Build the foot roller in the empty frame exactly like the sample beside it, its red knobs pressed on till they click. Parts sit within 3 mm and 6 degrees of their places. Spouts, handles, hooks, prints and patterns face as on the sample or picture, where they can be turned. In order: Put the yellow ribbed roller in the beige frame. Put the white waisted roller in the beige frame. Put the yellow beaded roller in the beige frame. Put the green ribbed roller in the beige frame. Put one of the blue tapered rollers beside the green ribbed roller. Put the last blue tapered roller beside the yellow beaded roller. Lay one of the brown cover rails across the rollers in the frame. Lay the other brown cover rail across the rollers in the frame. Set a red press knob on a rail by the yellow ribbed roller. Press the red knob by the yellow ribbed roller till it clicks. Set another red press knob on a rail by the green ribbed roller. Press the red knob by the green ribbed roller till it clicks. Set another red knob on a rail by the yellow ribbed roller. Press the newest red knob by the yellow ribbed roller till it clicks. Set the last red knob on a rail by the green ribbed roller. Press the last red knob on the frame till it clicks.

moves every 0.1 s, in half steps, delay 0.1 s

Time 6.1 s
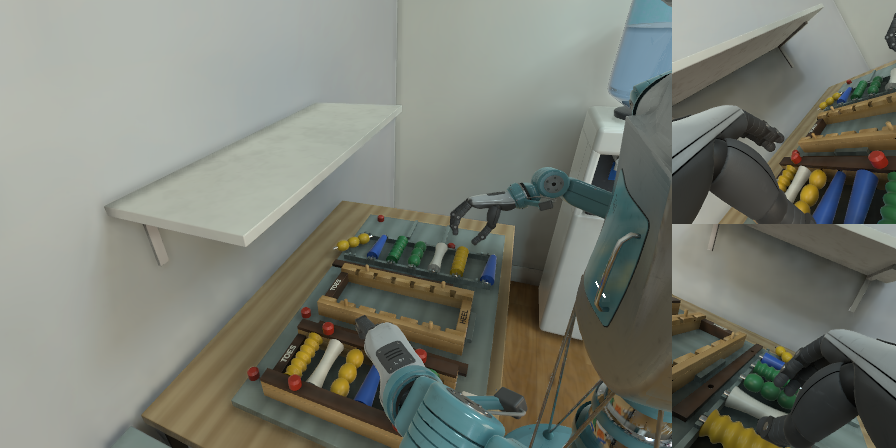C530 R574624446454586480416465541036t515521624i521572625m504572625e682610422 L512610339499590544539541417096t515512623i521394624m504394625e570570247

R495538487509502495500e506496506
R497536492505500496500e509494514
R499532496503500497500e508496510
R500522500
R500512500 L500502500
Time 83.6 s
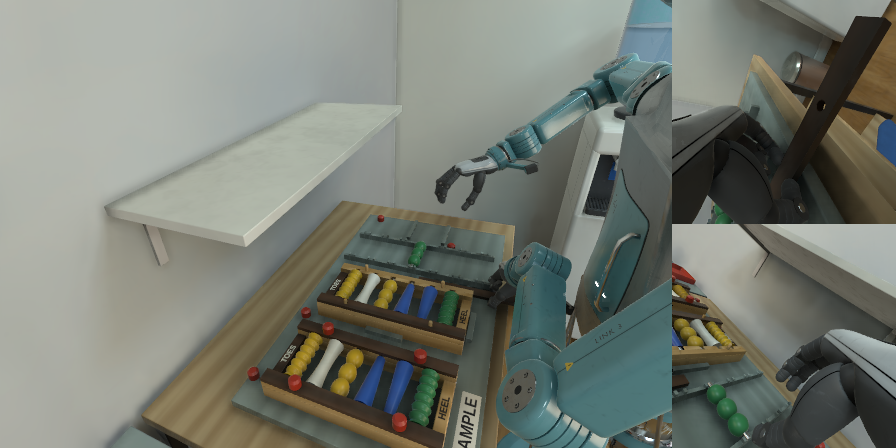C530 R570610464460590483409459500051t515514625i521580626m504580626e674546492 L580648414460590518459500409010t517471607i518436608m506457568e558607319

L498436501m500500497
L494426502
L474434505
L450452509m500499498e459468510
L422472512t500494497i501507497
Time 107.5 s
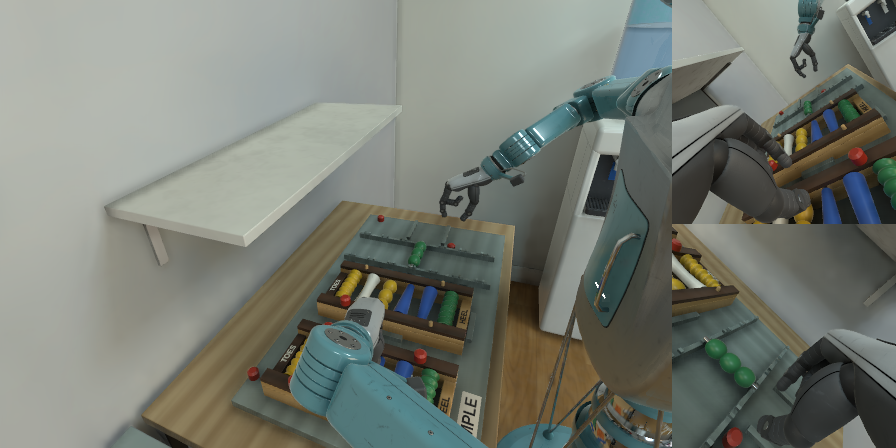C530 R571620465484599498405486529019t515523624i516570625m506543574e664559493 L509613353515594532485534407017t515475624i516430626m506457574e546571263

R500516500504514488500t500499501i500501501m500500501 L510492456506494492500
R500526500502512489500t500502500i500497500 L506498479502498495500
R501536502501510491500t501507499i501493499m500500498
R500554500502506493500t500499500i500501500m500501500
R500564500e487526492 L500500500500500500500
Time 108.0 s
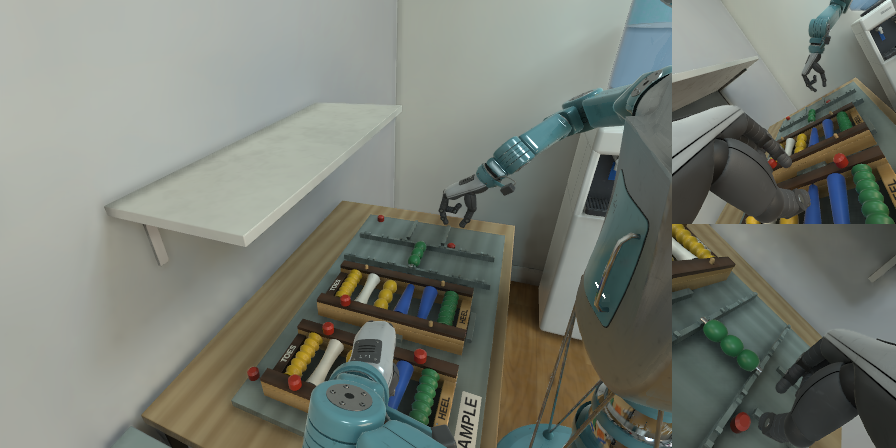C530 R572627465495600501409495540013t516527624i516566625m506543573e658566493 L512610339520590539493541409017t515475624i516430626m506457574e552565256

R500556500t499496501i499505501m500500502
R501538502
R502520499
hold
R500500500
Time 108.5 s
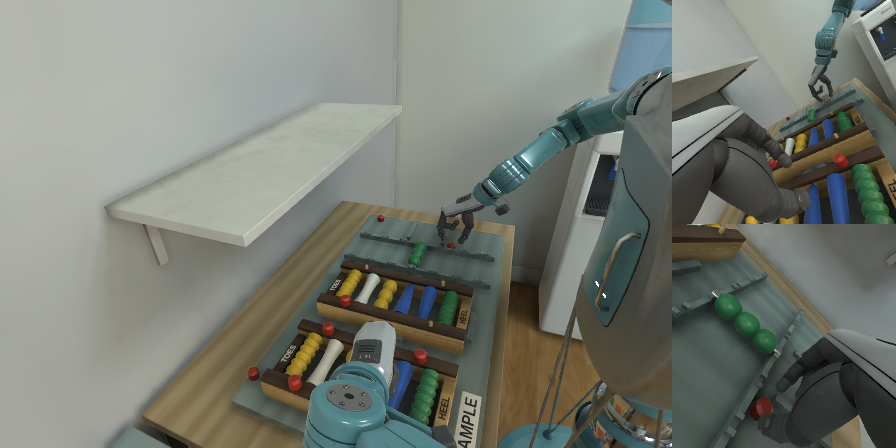C530 R572639465497600502409496541017t515524624i515569626m506543575e656571491 L512610339520590539493541409017t515475624i516430626m506457574e552565256

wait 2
R500504500
R498508501
R498512501
R499516503500502500500
R500520500
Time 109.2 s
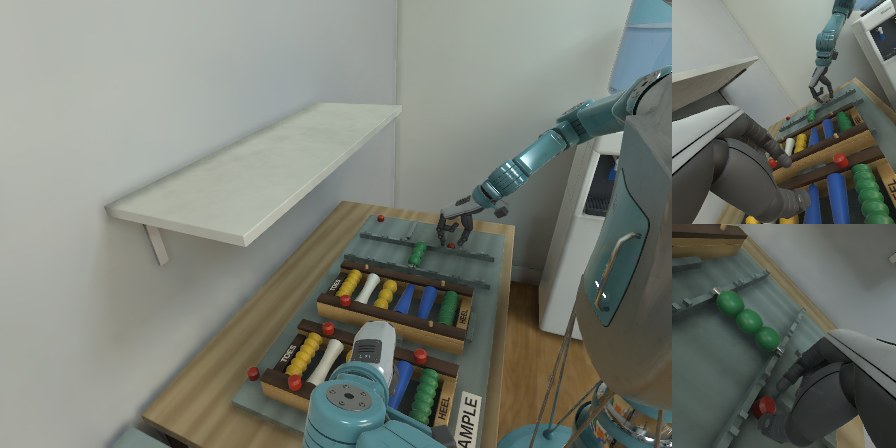C530 R572640465497600502409496541017t515524624i515569626m506543575e656571491 L512610339520590539493541409017t515475624i516430626m506457574e552565256

R500518500
R500514500
R500508500
R500504500
hold
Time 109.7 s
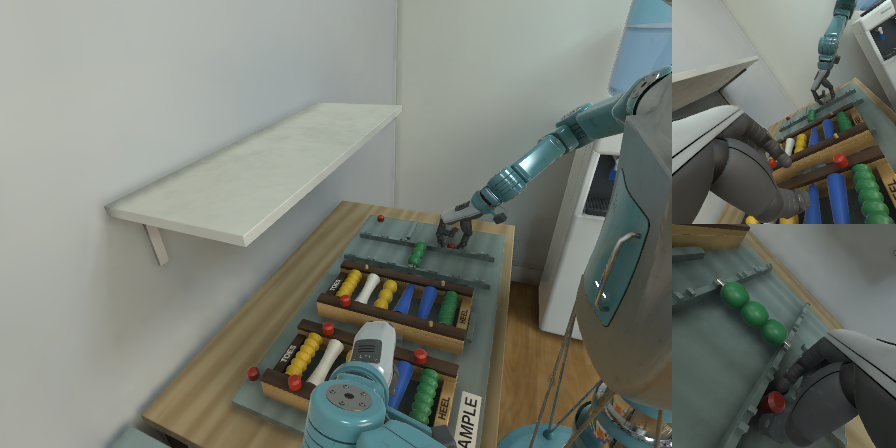C530 R572644465497600502409496542017t515524624i515569626m506543575e656574490 L512610339520590539493541409017t515475624i516430626m506457574e552565256

hold
Rt500503500i500496500
Rt500506500i500494500
Ri500494500
Rt500505500i500494500
Rt500502500
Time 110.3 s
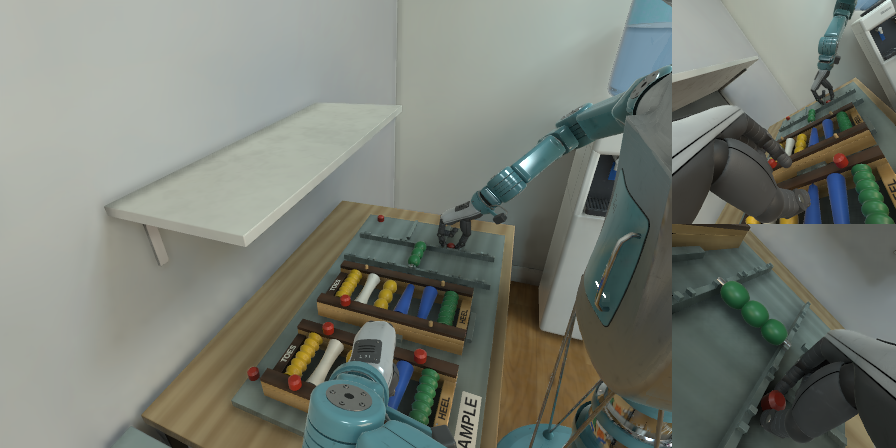C530 R572644465497600502409496542010t515529625i515564626m506543575e656574490 L512610339520590539493541409017t515475624i516430626m506457574e552565256

Rt500504499i500495498m500500499
Rt501508498i502491497m500500497
Rt501512496i502488496
Ri502489497m500500497
R500492500t501512496i502488496m500500497
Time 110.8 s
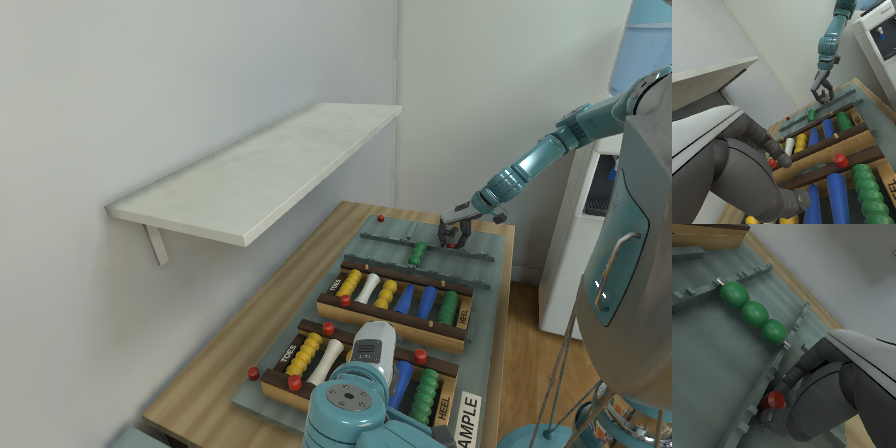C530 R572644465497600502409496542008t515530624i516562625m506544572e656574490 L512610339520590539493541409017t515475624i516430626m506457574e552565256

R500482500t501512497m500500497
R497462497i501488496m500500497
R497448491498498501500
R490446472500494500500m500500497
R481452451500490500500
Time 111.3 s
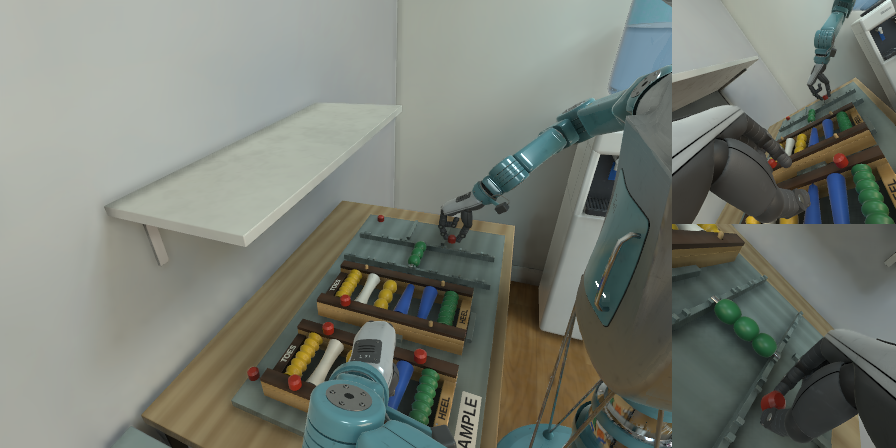C530 R571637464497600501409496542008t515530624i515561625m506544568e656571491 L512610339520590539493541409017t515475624i516430626m506457574e552565256

R473466429499486498500m500500497
R468480414499484498500e438538485
R465486404500482500500m500500497e427544479
R462486403500480500500e424544471
R465488404500480500500e424542465
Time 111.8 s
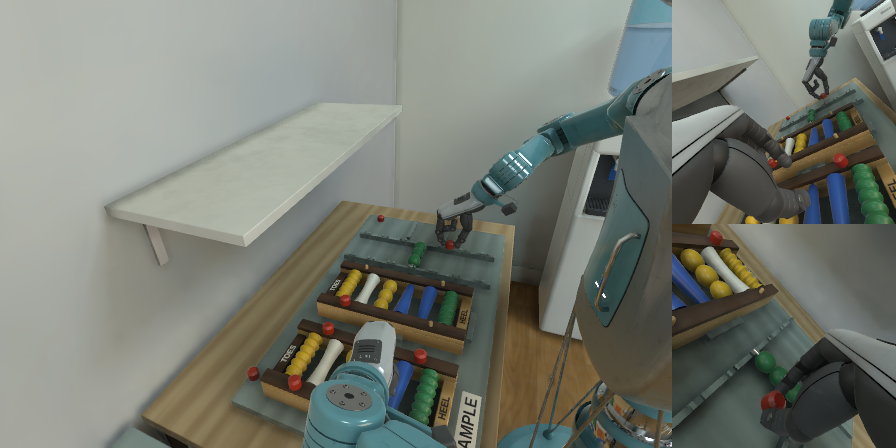C530 R563628443497600501404497528008t515530624i515561625m506544564e643578488 L512610339520590539493541409017t515475624i516430626m506457574e552565256

R465488404500482500500e422538459
R466490406500482500500e426534456
R468492414498482501500e431526454
R474502431498486501500e449520462
R481510451500490500500
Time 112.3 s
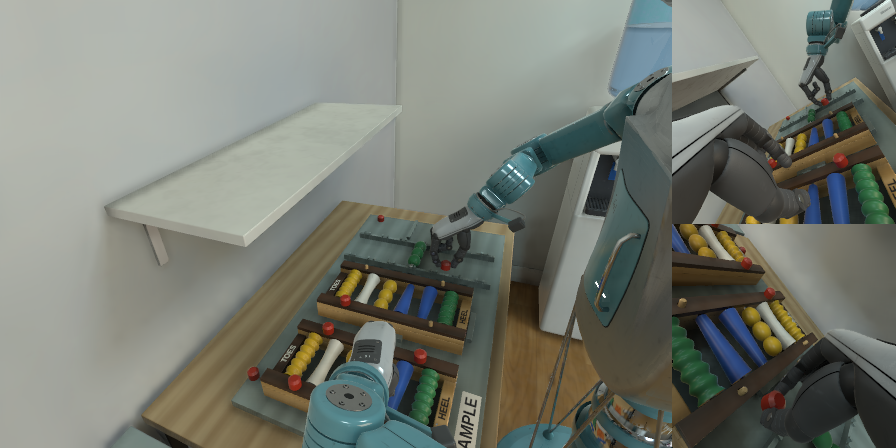C530 R554626419497600500401497511008t515530624i515561625m506544563e623588477 L512610339520590539493541409017t515475624i516430626m506457574e552565256

R491514474
R497512491
R499510498
hold
hold
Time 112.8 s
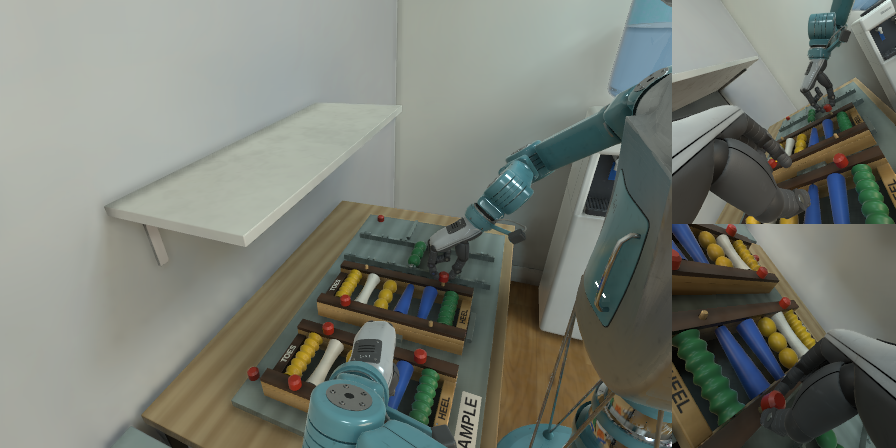C530 R552629414497600500400497508008t515530624i515561625m506544563e619590473 L512610339520590539493541409017t515475624i516430626m506457574e552565256

hold
R501502502
hold
R501506502
R501510502
R500512500
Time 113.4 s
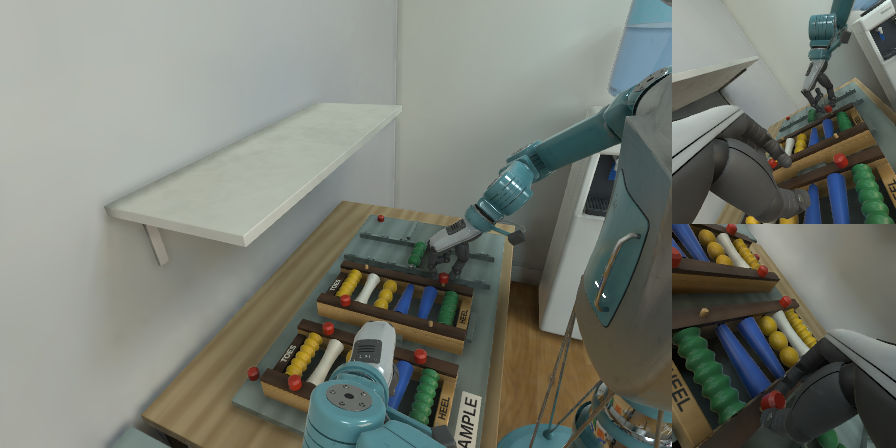C530 R552629414497600500400497508008t515530624i515561625m506544563e619590473 L512610339520590539493541409017t515475624i516430626m506457574e552565256

R500512500
R500510500
R500506500t500509498i501492498m500501500
Rt500503499i500497499
Rt500499500i500501500m500499500
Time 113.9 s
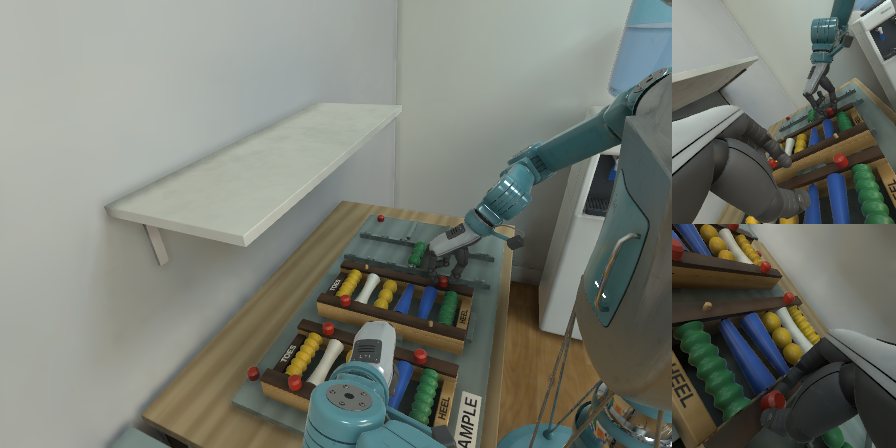C530 R552632414497600500400497508009t515530624i515562625m506544563e620591472 L512610339520590539493541409017t515475624i516430626m506457574e552565256

Rt500499500i500501500m500499500
Rt500498500i500501500
Rt500498500i500502500
Rt500496500i500503500
Rt500498500i500503500m500500501
Ri500503500m500500506
Rm500501507
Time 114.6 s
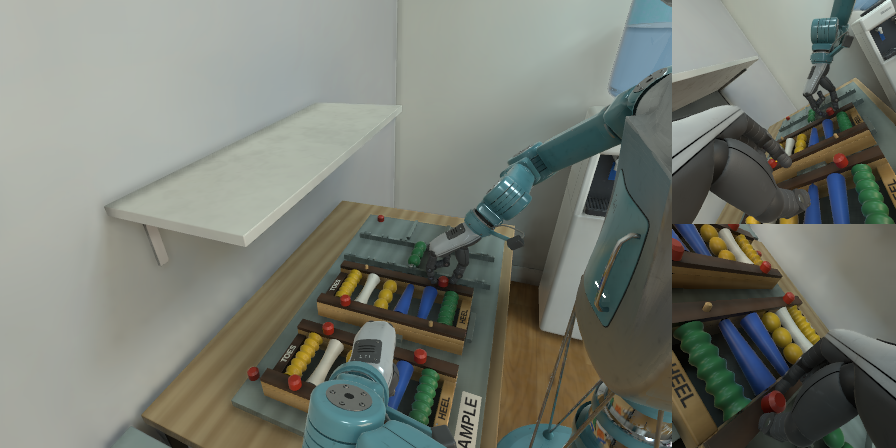C530 R552632414497600500400497508015t515525624i515567625m506544563e620591472 L512610339520590539493541409017t515475624i516430626m506457574e552565256

Rm500501506
R500492500m500500505
R500484500m500499504
R494474500
R485470501m500500502
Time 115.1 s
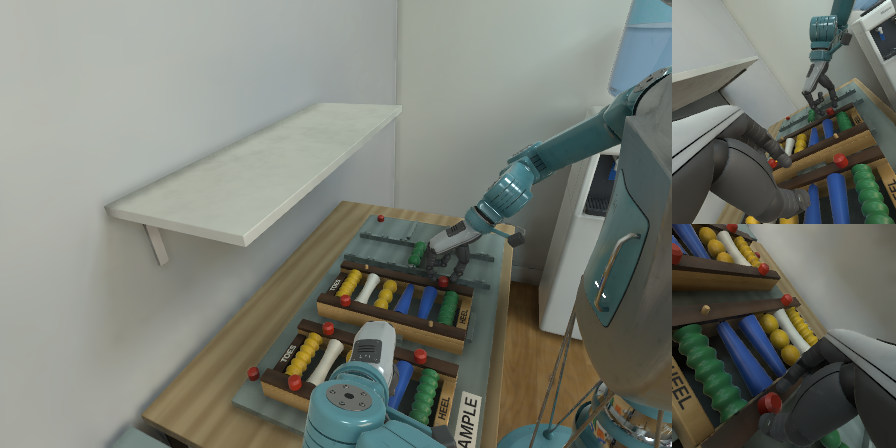C530 R552630414497600500400497508016t515525624i515568626m507543573e620591472 L512610339520590539493541409017t515475624i516430626m506457574e552565256

R477480501
R473496501
R479510501
R492518503
R503522501
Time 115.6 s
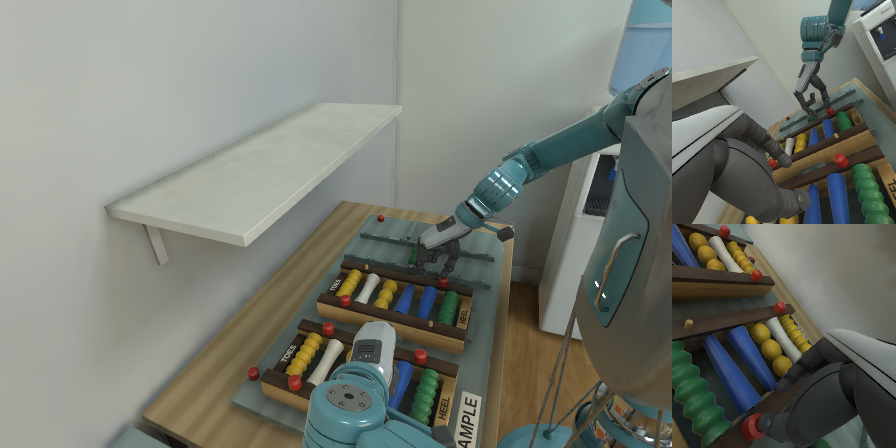C530 R547628414497600500400497508016t515525624i515568626m507543574e616590471 L512610339520590539493541409017t515475624i516430626m506457574e552565256

R505528502
R506530504
R506532504
R506534504t501498501
Rt501497502
R504532505
Rt501496502e510504503
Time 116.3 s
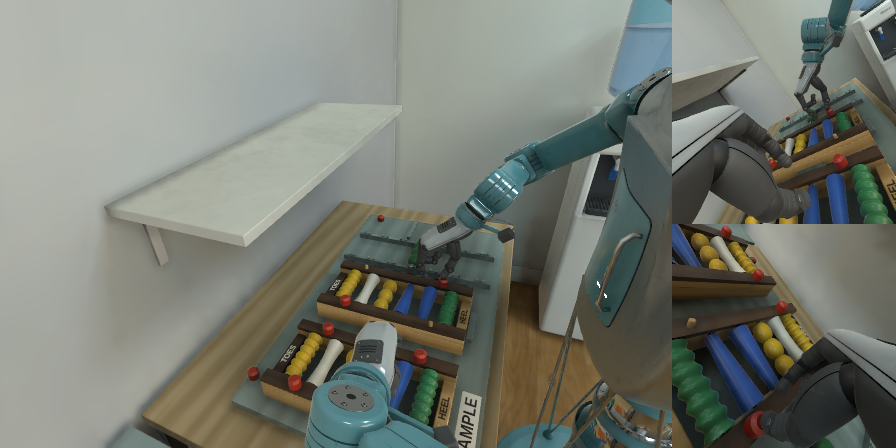C530 R547628414497600500400497508013t515528623i515568626m507543574e617590472 L513610339520590539493541409017t515475624i516430626m506457574e552565256

Rt501495502
hold
R503532503t501494502
R501526504
R501516502t501494502
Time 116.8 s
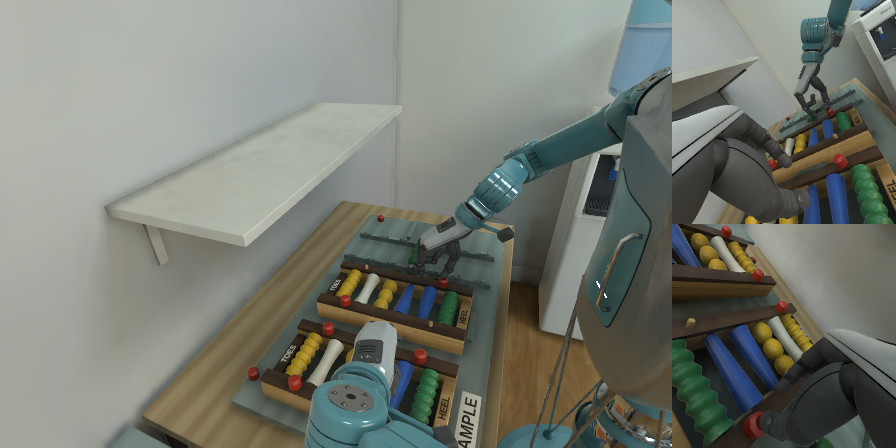C530 R547628414497600500400497508014t515527624i515568626m507543574e616589472 L513610339520590539493541409017t515475624i516430626m506457574e552565256

R504504501t501494502
R512494498
R522494497501500504500t500494501
R528500497t500499500
R523516499t499503499
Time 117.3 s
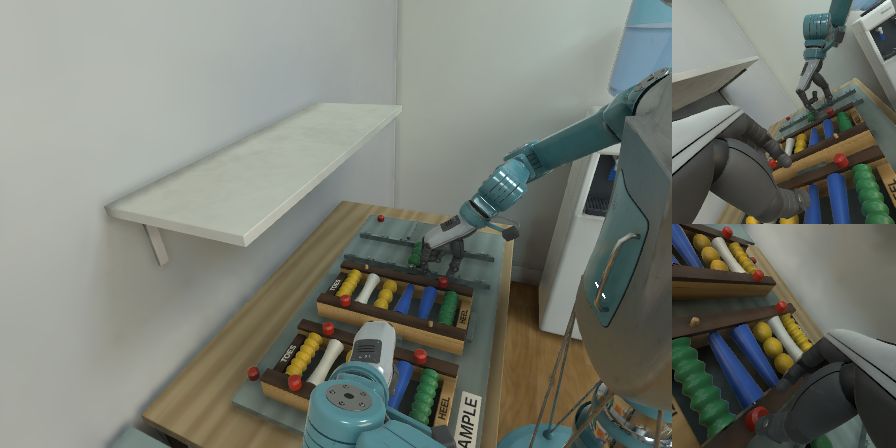C530 R550627414497600500400497508020t516521626i515568626m507543574e617590472 L512610339520590539493541409017t515475624i516430626m506457574e552565256

R510524499
R504526501
R502518499
R500510500
hold
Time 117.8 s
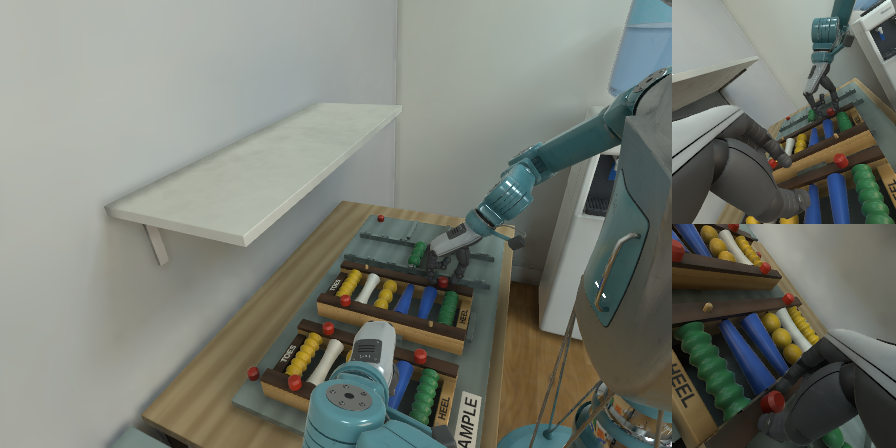C530 R552632414496600501400496508016t515525625i515568626m507543574e620592472 L512610339520590539493541409017t515475624i516430626m506457574e552565256

hold
Rt500504500i500497500
Rt500507500i500495500
Ri500495500
Rt500506500i500494500
Rt500501499i500494500
Rt500505498i500496498m500500499
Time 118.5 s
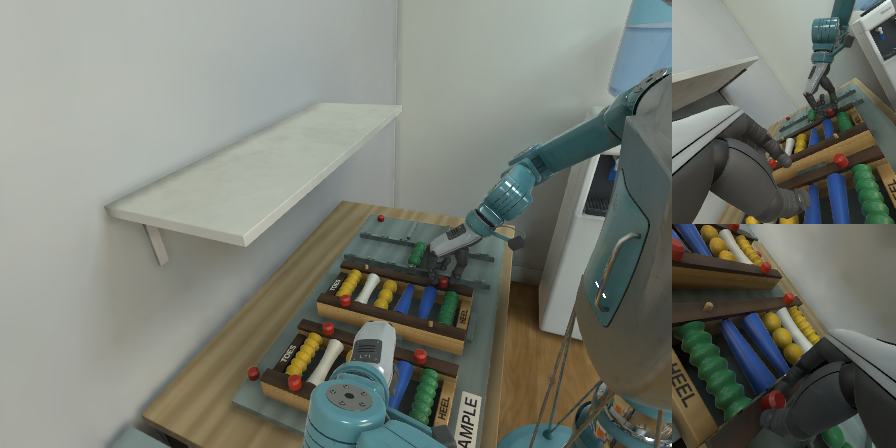C530 R552632414496600501400496508009t515529625i515564626m507543574e621592472 L512610339520590539493541409017t515475624i516430626m506457574e552565256

Rt501506498i501496498m500500497
R502498499
R500492500t500505499m500500497
Rm500500497
hold
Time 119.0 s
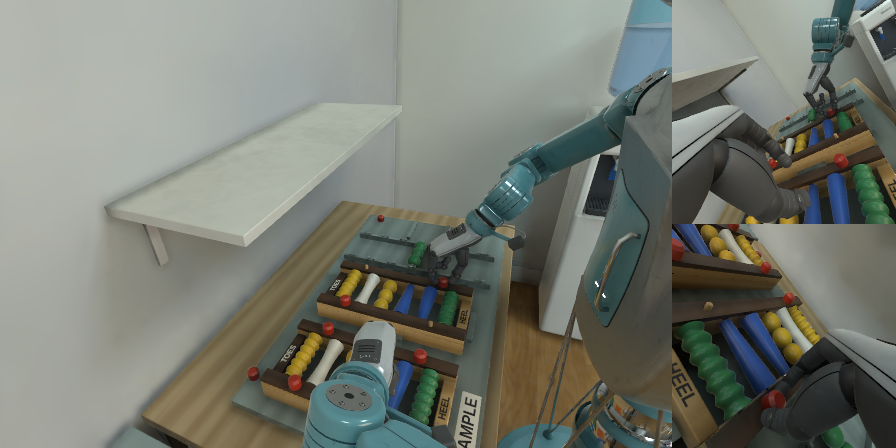C530 R552632414496600501400496508008t515530624i516564625m507543571e620592472 L512610339520590539493541409017t515475624i516430626m506457574e552565256

hold
Rt500503500i500498500
Rt500501500i500501500m500500501
Rt500499500
Rt500499500i500502500
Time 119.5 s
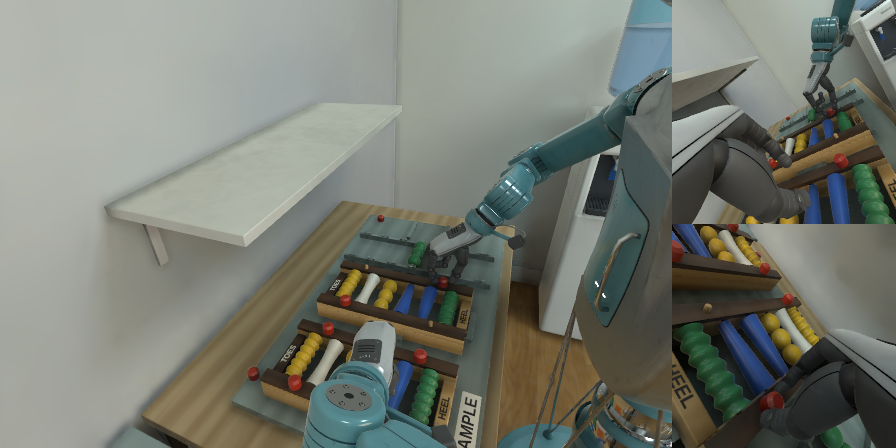C530 R552632414496600501400496508010t515529625i515564626m507543569e620592472 L512610339520590539493541409017t515475624i516430626m506457574e552565256

Rt500498500i500503500
Rt500497500i500503500
Ri500503500
Rt501497499m500500502
Rt500499499
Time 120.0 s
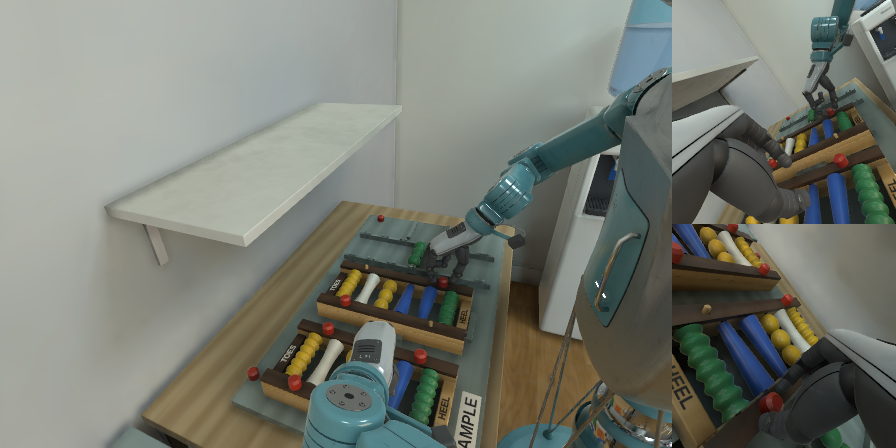C530 R552631414496600501400496508015t515526625i516567625m507544570e620592472 L512610339520590539493541409017t515475624i516430626m506457574e552565256

Rm500500502
R500496500m499500502
R501486502m499500502
R498474513503496501500
R492468532507490502500m500500501e500466530
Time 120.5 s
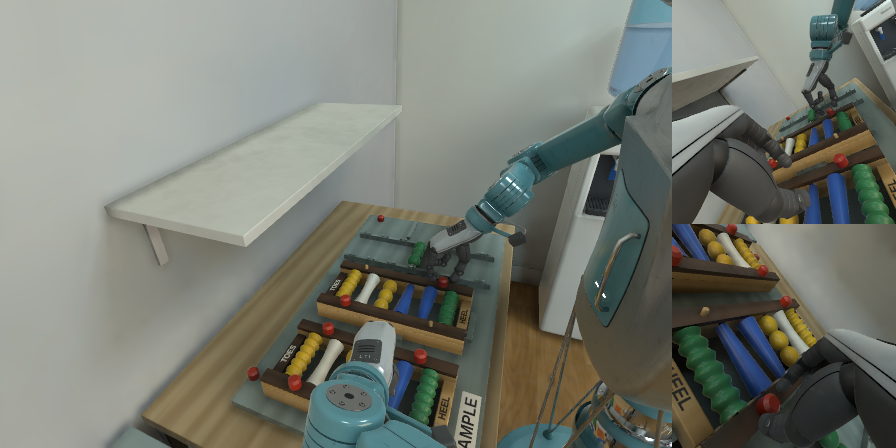C530 R552629414496600501400496508016t515525624i516569626m506543573e620591472 L512610339520590539493541409017t515475624i516430626m506457574e552565256

R484474558510486503500i499500500
R478486584513482502500
R474494602514478504500
R471498607515478506500
R474500608515478506500
